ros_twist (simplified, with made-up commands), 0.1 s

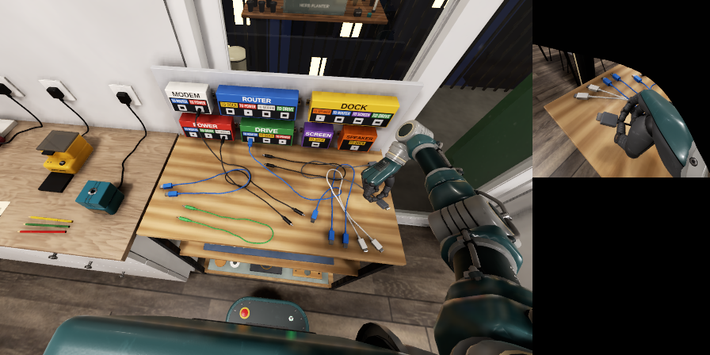R 468 -312 35, -44 -15 -88, -33 94 0, 0, tips 17 37 106, 20 52 108, 6 45 62, -10 43 56, -22 42 50. Base. Head 6 57. Camera 124 3 664, 54 6 -84, 10 -100 0

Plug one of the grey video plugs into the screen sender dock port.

twist: {linear: {x: 0.009, y: 0.029, z: 0.038}, angular: {x: -0.09, y: -0.09, z: -0.74}}
gripper: {position: 0.000}
thumb: {thumb_x: 0.000, thumb_y: 0.000, thumb_z: 0.000}
index: {index_x: 0.000, index_y: 0.000, index_z: 0.000}
middle: {middle_x: 0.000, middle_y: 0.000, middle_z: 0.000}
ring: {ring_x: 0.000, ring_y: 0.000, ring_z: 0.000}
little: {little_x: 0.000, little_y: 0.000, little_z: 0.000}
cmd_vel: {linear: {x: 0.000, y: 0.000}, angular: {z: 0.00}}
head: {pan: 0.00, tilt: 0.00}
